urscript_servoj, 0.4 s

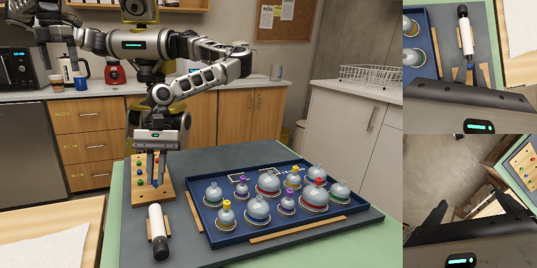R joints 112 31 -89 103 -68 97 -106, 393 -90 1130, 0 0 -100, 0 100 0, 110. L joints 75 57 -91 92 -126 60 63, 560 337 895, 48 14 -87, 27 -96 0, 14. Torso joints 440. Base. Camera 956 593 1207, -87 -30 -38, -33 94 0
servoj([1.9609, 0.5400, -1.5583, 1.7992, -1.1945, 1.6982, -1.8542]) # right
rq_move(0) # right
servoj([1.3020, 0.9866, -1.5842, 1.6083, -2.2069, 1.0541, 1.0952]) # left
rq_move(222) # left
set_torso([0.440])
set_base([0.000, 0.000, 0.0000])

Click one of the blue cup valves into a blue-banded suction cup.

servoj([1.3109, 1.1640, -1.5568, 1.5202, -2.0447, 0.9445, 0.8045]) # left
rq_move(255) # left
